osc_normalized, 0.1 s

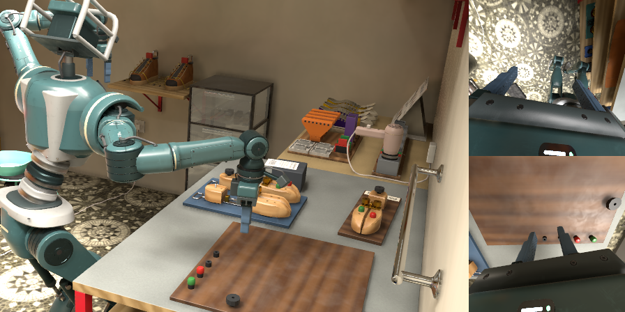R 161 -640 126, -1 0 -100, -78 -62 0, 41. L 301 289 316, 0 0 -100, 0 -100 0, 110. Base. Camera -756 -1481 728, 68 66 -32, 72 -69 7

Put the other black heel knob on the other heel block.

[-0.136, -0.101, 0.001, 0.000, 0.001, 0.140, 0.25, 0.000, 0.000, 0.000, 0.000, 0.000, 0.000, -1.00, 0.000, 0.000, 0.000]
